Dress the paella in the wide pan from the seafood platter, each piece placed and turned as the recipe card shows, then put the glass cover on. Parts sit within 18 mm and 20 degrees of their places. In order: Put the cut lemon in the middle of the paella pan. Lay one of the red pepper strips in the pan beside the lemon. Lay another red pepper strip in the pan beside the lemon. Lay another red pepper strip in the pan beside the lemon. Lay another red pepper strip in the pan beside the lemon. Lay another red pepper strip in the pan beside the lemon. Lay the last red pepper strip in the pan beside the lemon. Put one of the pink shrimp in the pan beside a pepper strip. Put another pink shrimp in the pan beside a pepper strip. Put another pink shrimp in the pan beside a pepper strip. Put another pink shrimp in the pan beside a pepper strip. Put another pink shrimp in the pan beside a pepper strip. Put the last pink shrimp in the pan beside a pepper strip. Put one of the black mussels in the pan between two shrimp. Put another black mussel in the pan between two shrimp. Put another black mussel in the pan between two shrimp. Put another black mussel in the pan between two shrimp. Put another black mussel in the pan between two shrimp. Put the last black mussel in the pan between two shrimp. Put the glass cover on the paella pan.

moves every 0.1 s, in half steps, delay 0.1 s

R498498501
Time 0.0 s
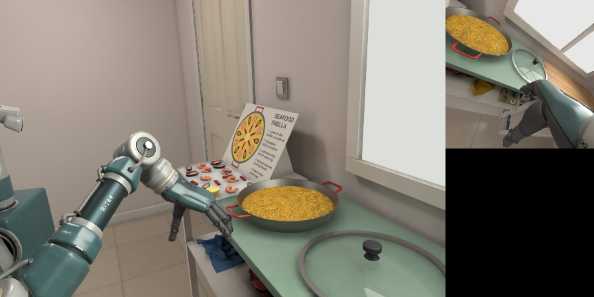C516 R482591402500600500600500508096t515488623i521606624m504606625r487607622l472604602e426580332

hold
Ri501500500r500489501l500498501
R497500503i502500500m501500500r500458494l502476507
Rm502500500r502436467l506446496
Rm502500500r503448447l507438468
Ri501500500r502475456l504461454
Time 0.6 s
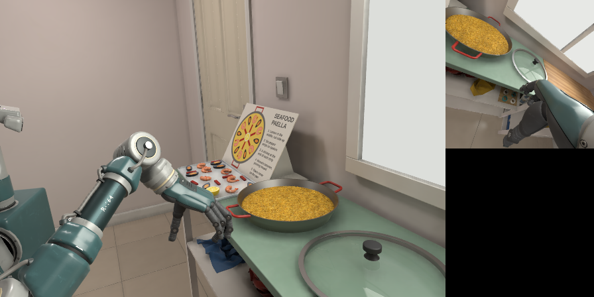C516 R482592402500600500600500508096t515488623i523605624m505606625r488551604l476564606e426580332

Rl502488462
Rl500500484
Rr500501495l501500495
R498496501
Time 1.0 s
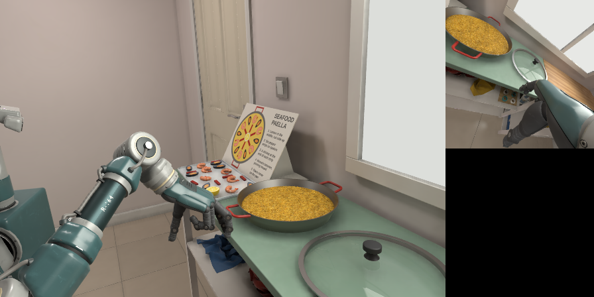C516 R482592402500600500600500508096t515488623i524605624m506606625r490539570l478538561e426580332

R498490501e499492498
R497480503l500501499e499482498
R497470503e499472498
R497462503e500466500
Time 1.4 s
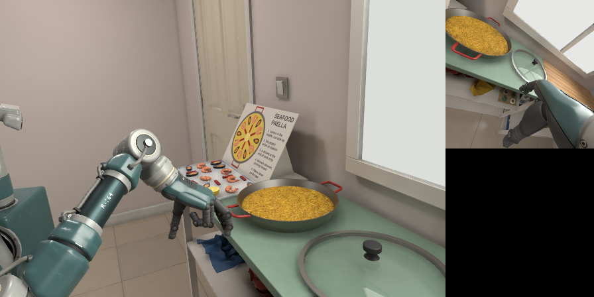C516 R482589402500600500600500508096t515488623i524605624m506606625r490540566l479539560e426576332

R498454501e500462500
R498450501e501460502
R497454503e500460500
R497460503e499462498
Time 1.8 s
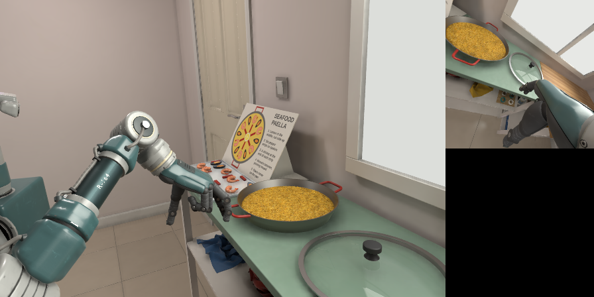C516 R482579402500600500600500508096t515488623i524605624m506606625r490540566l479539560e426567333

R498460501e499464498
R498462501e499464498
R497462503e499466498
R497466503e500470497
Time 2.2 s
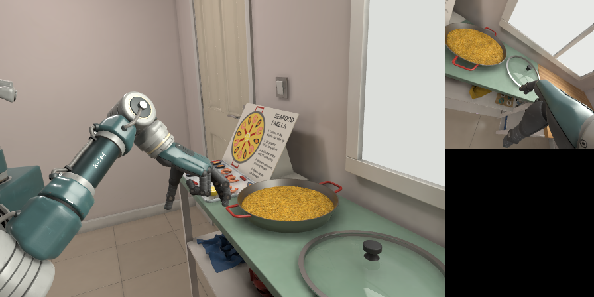C516 R482571402500600500600500508096t515488623i524605624m506606625r490540566l479539560e426559333

R497462503e500464497
R497458503e499458498
R498456501e499460498
R498458501e499462498
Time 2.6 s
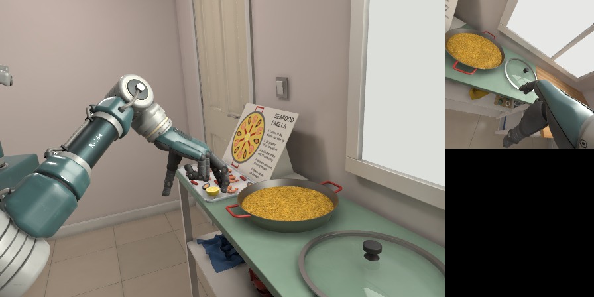C516 R482563402500600500600500508096t515488623i524605624m506606625r490540566l479539560e426551333

R498460501e499464498
R497464503e499468498
R497468503e500470497
R497462503e500464497
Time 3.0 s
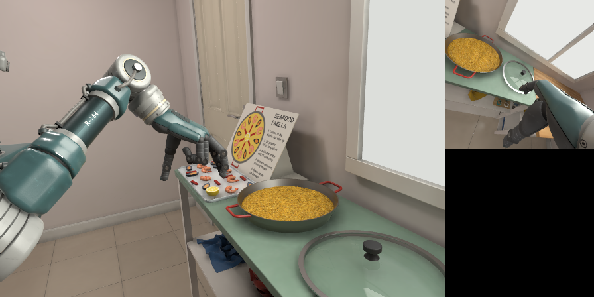C516 R482555402500600500600500508096t515488623i524605624m506606625r490540566l479539560e426543333

R497456503e499458498
R497458503e499462498
R498462501e499466498
R498464501e499468498
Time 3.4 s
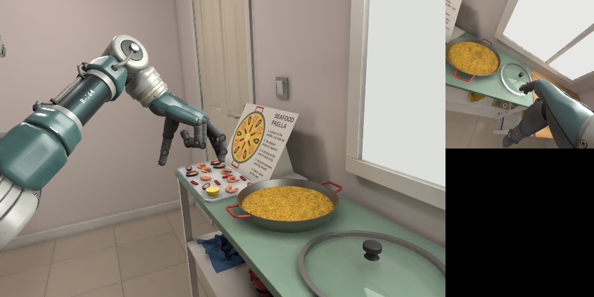C516 R482546402500600500600500508096t515488623i524605624m506606625r490540566l479539560e426535333

R497468503e499470498
R497470503e500472497
R497462503e500464497
R497452503e499456498
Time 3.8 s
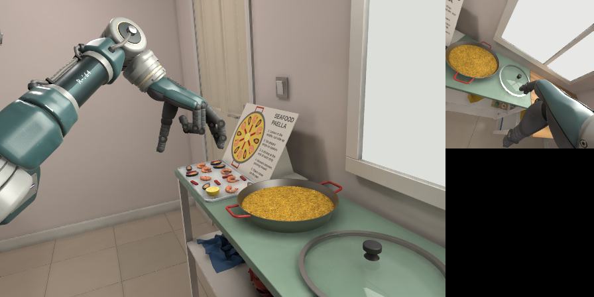C516 R482540402500600500600500508096t515488623i524605624m506606625r490540566l479539560e426527333

R497456503e499458498
R497460503e499462498
R498462501e497464497
R498468501e499468496
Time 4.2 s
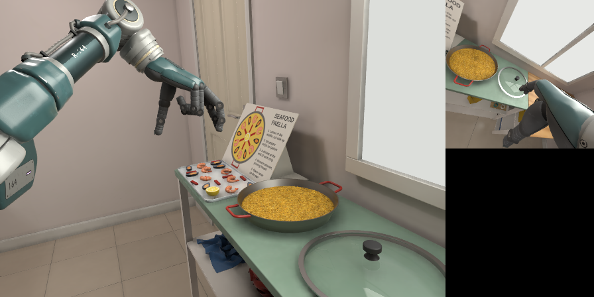C516 R482530402500600500600500508096t515488623i524605624m506606625r490540566l479539560e426518333

R497478503e498474494
R497488503
hold
hold
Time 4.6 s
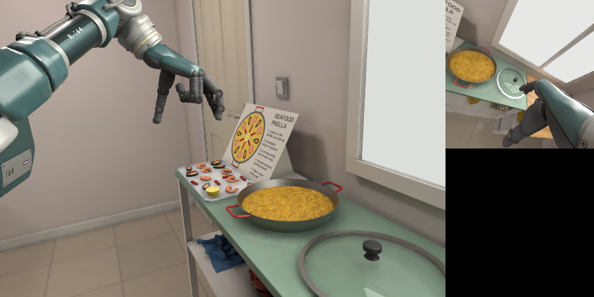C516 R482527402500600500600500508096t515488623i524605624m506606625r490540566l479539560e426515332

B502500503
B506501510
B513502521
B521503533
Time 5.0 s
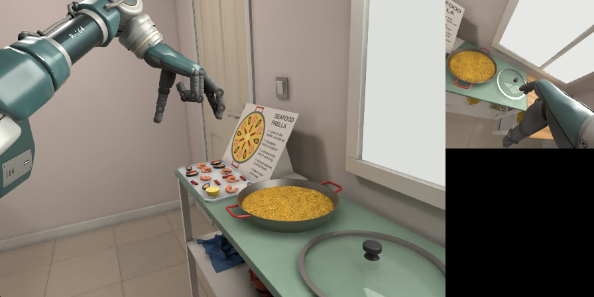C516 R484526404500600501600500510096t515488623i524605624m506606625r490540566l479539560e431515335

B529505544
B535506554
B539507562
B543508569
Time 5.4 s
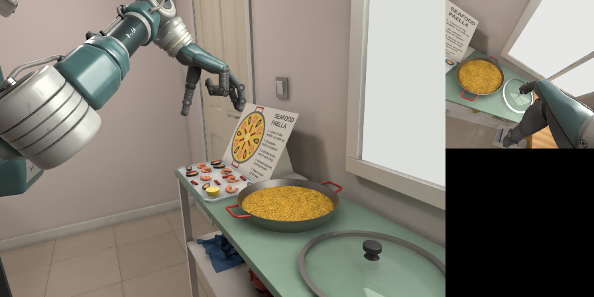C516 R499527427500600500597500523096t515488623i524605624m506606625r490540566l479539560e458515354

B546510574
B549510577
B550511579
B550511580
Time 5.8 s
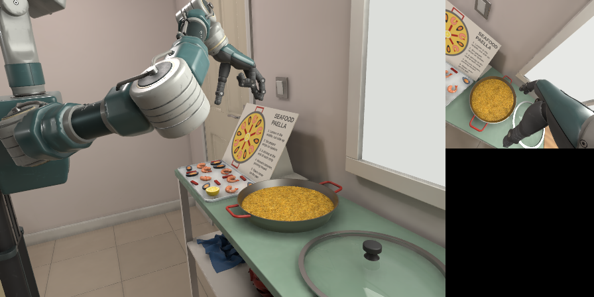C516 R514527468500600500590500544096t515488623i524605624m506606625r490540566l479539560e491515387

B549510579
B548509576
B545509572
R496498498 B541508565
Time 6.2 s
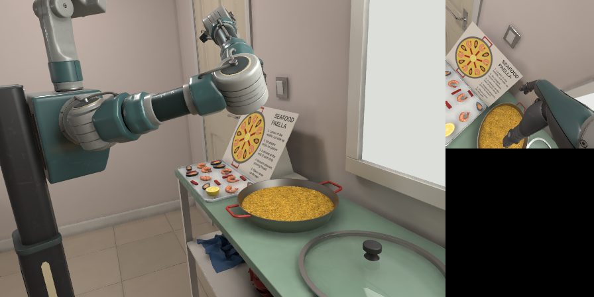C516 R520527517500600500576500566096t515488623i524605624m506606625r490540566l479539560e516515428

B536507558
B530506549
B524504539
B517502527
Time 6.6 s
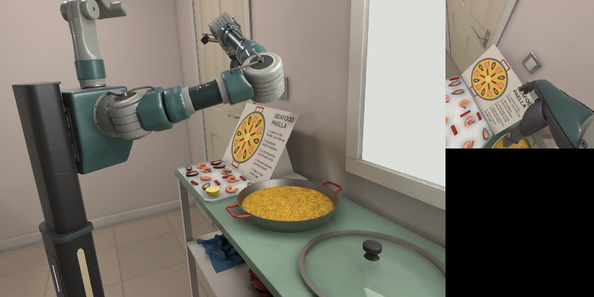C516 R518527544500600500566500575096t515488623i524605624m506606625r490540566l479539560e527515457

B510501516
hold
hold
hold
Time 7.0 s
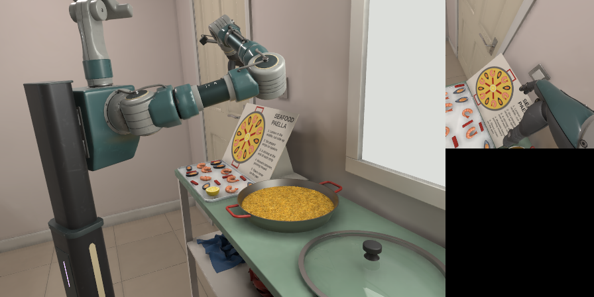C516 R517526552500600500563500578096t515488623i524605624m506606625r490540566l479539560e529515463

hold
hold
R480500480500484500500t500504501i500493501m500496500
R460498453500468500500t500509501i500488501m500491500
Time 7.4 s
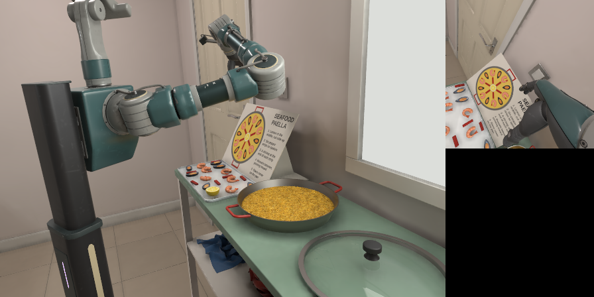C516 R516527551500600500562500579096t515488623i524605624m506606625r490540566l479539560e529515461

R447496432500462500500t500511501i500486501m500488500
R441498425500462500500t500513500i500488500m500488500
R438506424500462500500t500511500i500496500m500488500
R438518427500462500500t500506500i500496500m500495500
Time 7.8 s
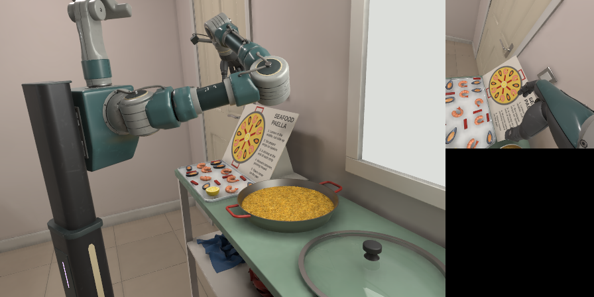C516 R505527537500600501538499592074t515502624i524589626m506593625r490540566l479539560e529519449

R445542436498462501500i500501500m500499500e493526424
R454566447498462501500t500506500i500497500m500499500r500500499
R465582459500462503500t500502500i500499500m500498500r500500499
R471590467500462503500t500505500i500498500m500497500
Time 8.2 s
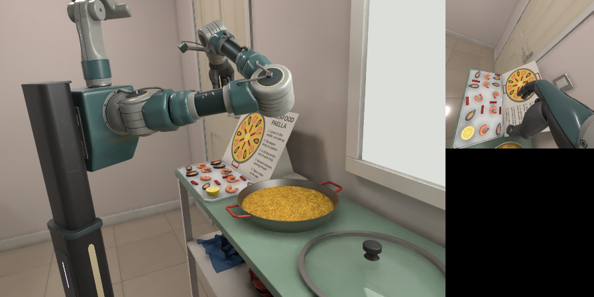C516 R495540524500600501508499600064t515509624i524587626m506588625r490540566l479539560e528526433

R477594473498462501500t500498500r500500501
R479596479500462500500
R482596482501462502500t500498500
R484596485501462502500
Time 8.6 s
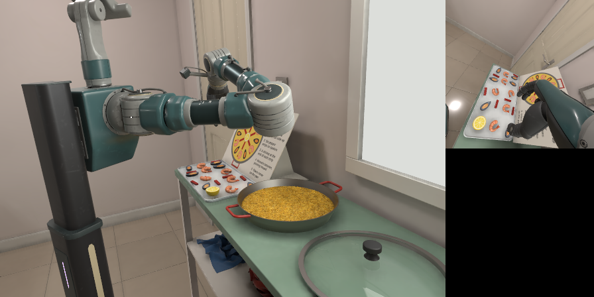C516 R491557519500600500483500599064t515508624i524586626m506586625r490540566l479539560e524533421

R487598488500462500500
R488598489500462500500
R491598492500464500500
R491598492500464500500
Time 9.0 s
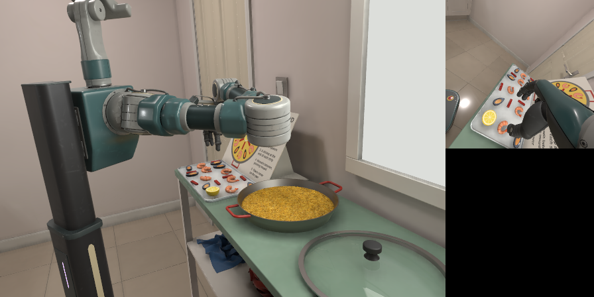C516 R489581517499600500453500588064t515508624i524586626m506586625r490540567l479539560e522537418

R492596494502462499500e503514510
R495590497503462500500e505520515
R496576498503462500500e507522520
R496562498500464500500
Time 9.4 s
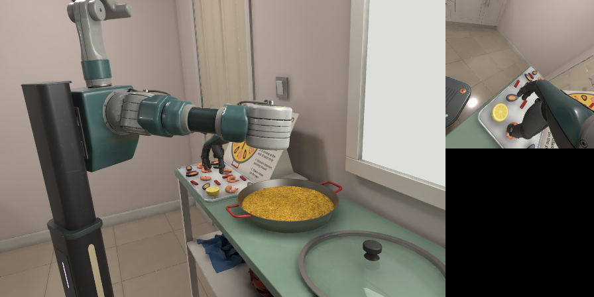C516 R488599516499600500433499574064t515508624i524586626m506586625r490540567l479539560e523542422

R497534500500478500500
R497512500500492500500
hold
hold
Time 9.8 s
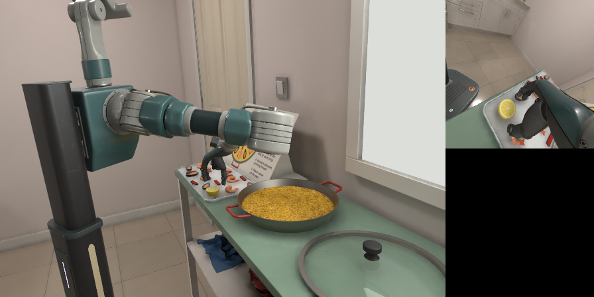C516 R488605516499600500424499565064t515508624i524586626m506586625r490540567l479539560e524543424

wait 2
R497498500
hold
R494498500
hold
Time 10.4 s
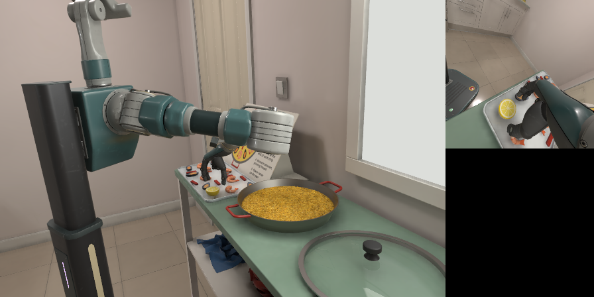C516 R488605516499600500424499565064t515508624i524586626m506586625r490540567l479539560e524543424

R497498500
hold
R496500498
R493500495
R492500491
R491500489
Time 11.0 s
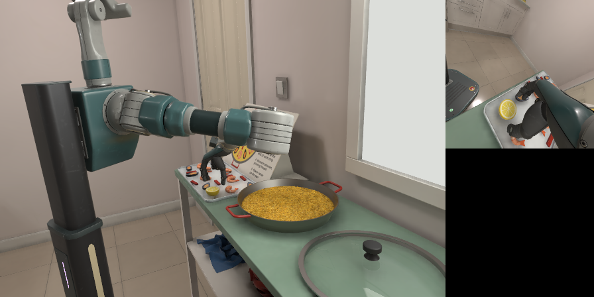C516 R487605515499600500424499565064t515508624i524586626m506586625r490540567l479539560e524543423

R490502488
R491502489
R492502491
R493506495
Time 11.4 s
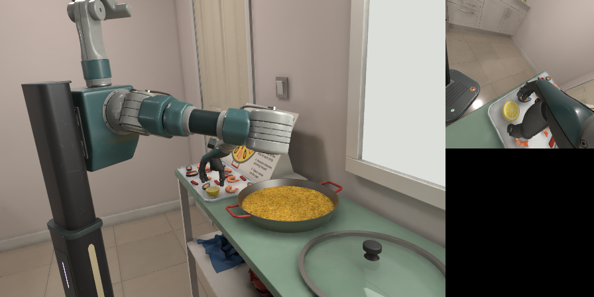C516 R486605513499600500424499565064t515508624i524586626m506586625r490540567l479539560e523542421

R496510498
R497512500
R497512500
R496510501
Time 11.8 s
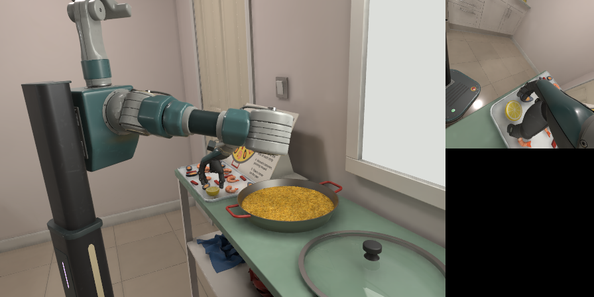C516 R486608512499600500424499565064t515508624i524586626m506586625r490540567l479539560e523543422

R497510500
R497512500
R497512500
R497510500
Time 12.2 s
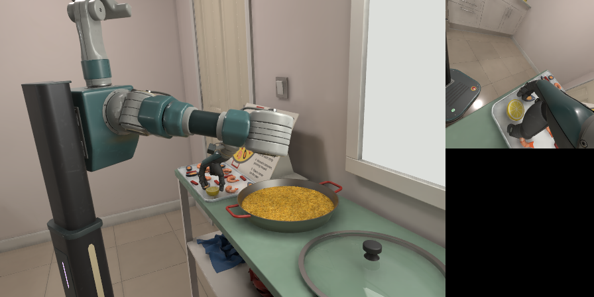C516 R486610512499600500424499565064t515508624i524586626m506586625r490540567l479539560e523544422

R497510500
R497510500
R497510500
R497512500
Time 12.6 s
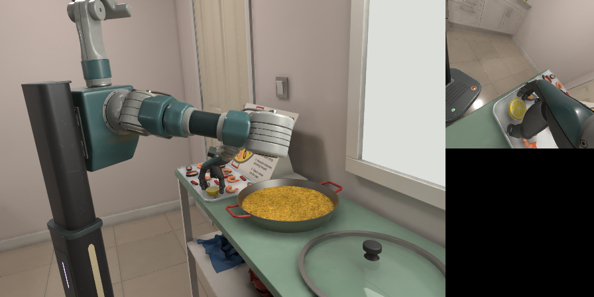C516 R486613512499600500424499565064t515508624i524586626m506586625r490540567l479539560e523545422

R497512500
R497510500
R497510500
R497512500t500499500
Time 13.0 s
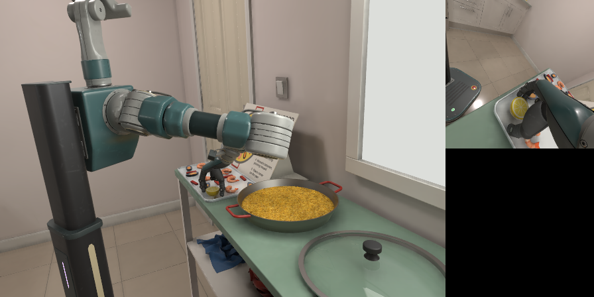C516 R486615512499600500424499565062t515509624i524586626m506586625r490540567l479539560e523546423

R497512500
R497512500
R499500498t501497500
Rm500501500
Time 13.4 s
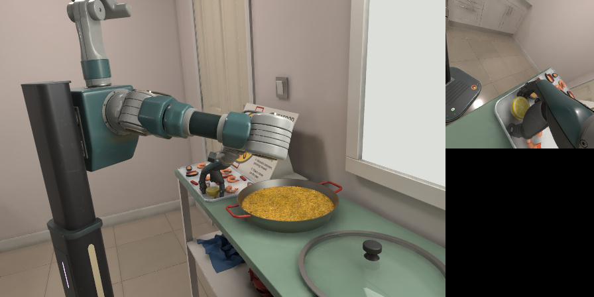C516 R485616513500600500424500565062t514509624i524586626m506585625r490540567l479539560e523546423

hold
Rt501496500
hold
Rt501495500
R497500497t501502500i500498500m500497500
Rt500509500i500492500m500491500
Rt500512500i500489500m500488500
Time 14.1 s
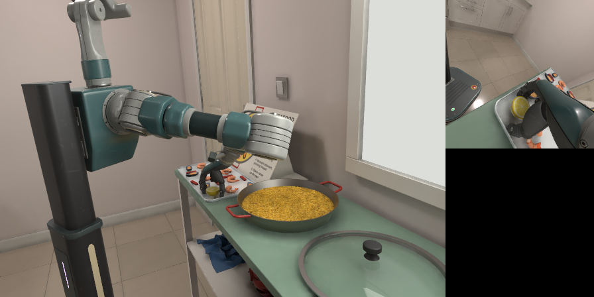C516 R486616512499600500424500565058t514511624i524583626m506583625r490540567l479539560e523546423

Rt501512500i500489500m500488500
Rt501511500i500489500m500490500
Rt501504500i500494500m500495500
Rt500499500i500499500m500500499r500500499
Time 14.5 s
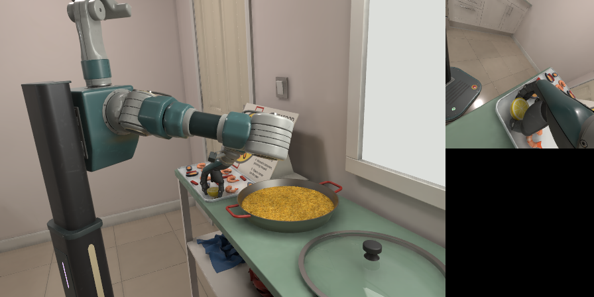C516 R486616512499600500424500565037t515519625i524571626m506572626r490540567l479539560e523546423

Rt500504499i500499499m500499499r500500498l500500499
R496498501t500508498i500498499m500497499r500500497l501500497
R496490501r500500497
R496478501t501508499i499496499m500495499r500500497
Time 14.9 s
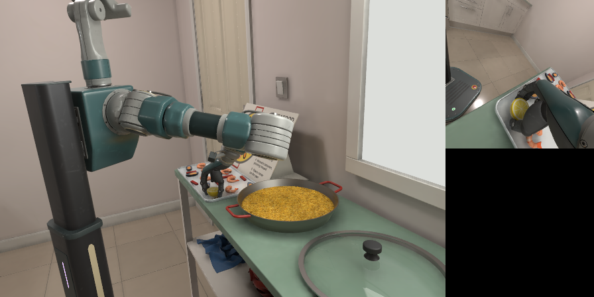C516 R486616512499600500424500565036t515520624i524571625m506572625r490540564l479539558e523546423

R497470500r500500497l501500498
R502464496r500500497l500500498
R515456487r500500497l500500498
R536452474t500508499r500500497l500500498
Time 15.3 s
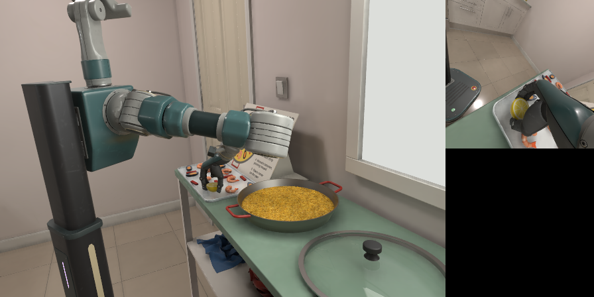C516 R486609512499600500424499565036t515521624i523570625m506571625r490540561l479539555e522543420

R558458461
R576470448i500496500r500501498l500501498
R584480441
R585486440
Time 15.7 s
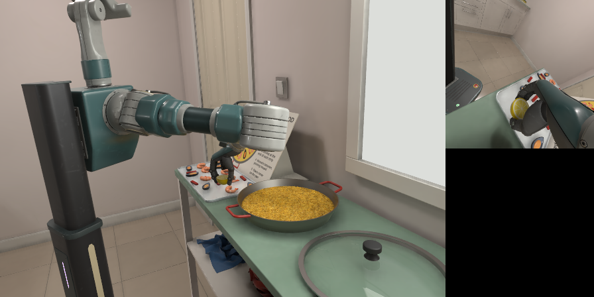C516 R500602502499600500424499565035t515521624i524570625m506571625r490540558l478540553e517535409

R587492441r500501499l500501499
R588498440499498498500
R588502440
R588502440r500501499l500501499
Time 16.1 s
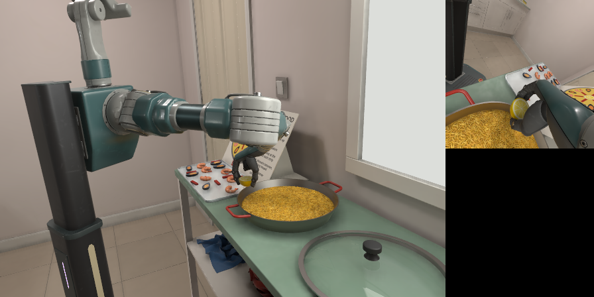C516 R519600489499600500423499564035t515521624i524570626m506571625r490541557l478541552e513531403

R585504440
R581508444
R569512451r499501499
R552512463
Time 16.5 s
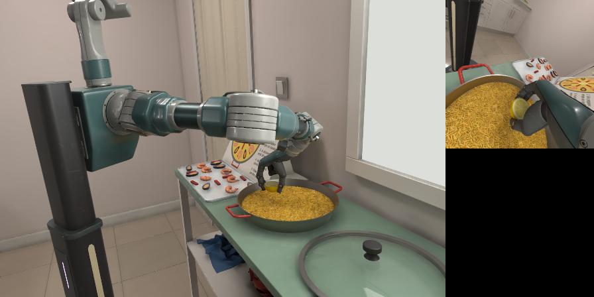C516 R538602477499600500423499564035t515521624i524570626m506571625r490542556l478542551e512531403

R526508481
R506502495
hold
hold
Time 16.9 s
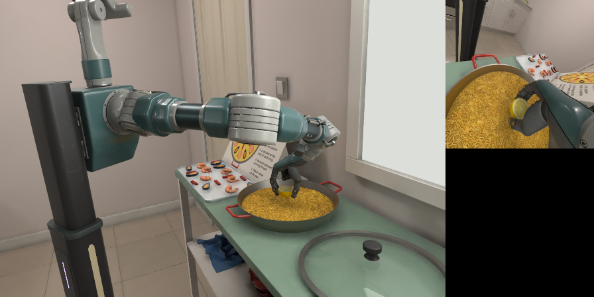C516 R543603473499600500423500564035t515521624i524570626m506571625r490543556l478542551e513532403

hold
R500502503500498500500
R501504507
R501506510
R499506508
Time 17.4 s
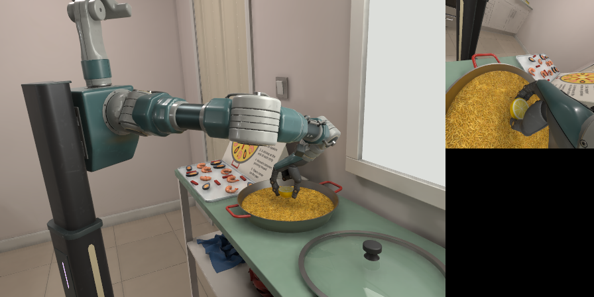C516 R544604474499600500423499563035t515521624i524570626m506571625r490543556l478542551e514533405

R499506508
R501506507
R502506509502498499500
R501506507
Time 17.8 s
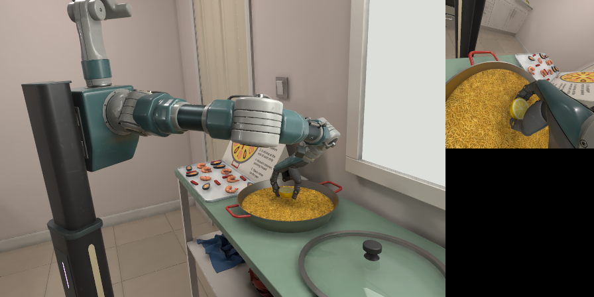C516 R544606476499600500422499563035t515521624i524570626m506571625r490543556l478542551e515534406

R498508504
R497510500
R497510500
R497508500
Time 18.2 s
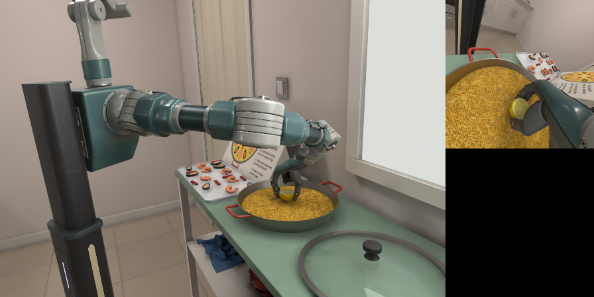C516 R545608477499600500422499562035t515521624i524570626m506571625r490543556l478542551e516535407

R497510500
R497510500
R497510500
R496510498
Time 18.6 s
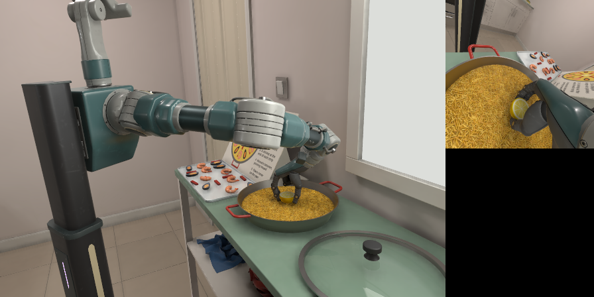C516 R545610477499600500422499562035t515521624i524570626m506571625r490543556l478542551e516535407

R497498500
hold
hold
hold
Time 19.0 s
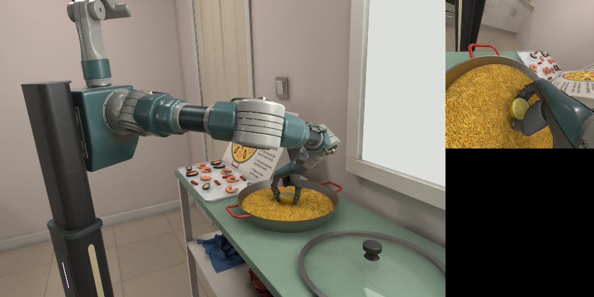C516 R545610477500600500422499562035t515521624i524570626m506571625r490543556l478542551e516535407

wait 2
Rt500507499
Rt500503500i500498500m500498500
Rt500499500i500501500m500501500
hold
Rt500499500i500502500m500502500
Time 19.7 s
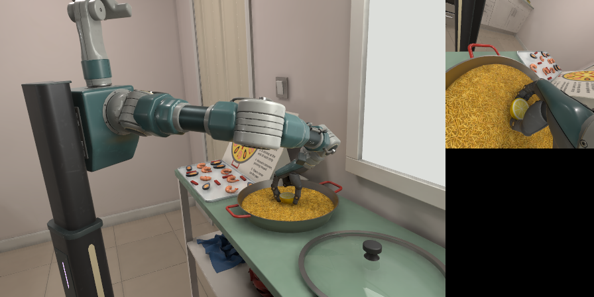C516 R545610477500600500422499562038t515519624i524571626m506572625r490543556l478542551e516535407

Rt500498500i500502500m500502500
Rt500497500i500504500m500503500
Rt500490500i500510500m500508500r500498503l500500502
Rr500498506l501498505
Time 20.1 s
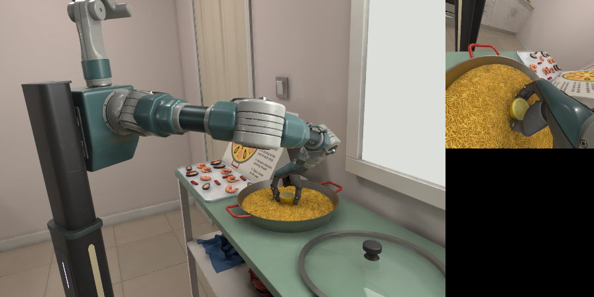C516 R545610477500600500422499562043t514517624i524574626m506575625r490542556l478542551e516535407

Rt501495500r500499505l501496505
Rt501500500m500502500r500500503l501498505
Rr500500502l500500503
Rt500501500r500500502l500501503
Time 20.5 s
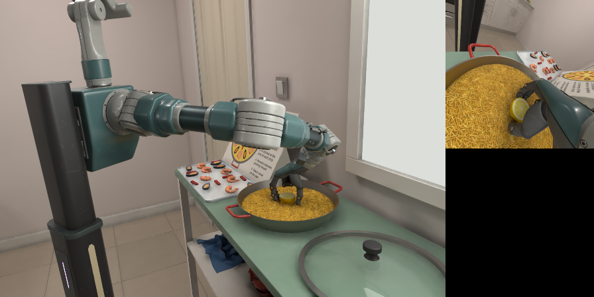C516 R545610477499600500422499562056t515511624i524582626m506582625r490541562l478539557e516535407

R496496498r500500502l500500502
R496492498r500500502
R497480500r500500502
R497464500r500500502
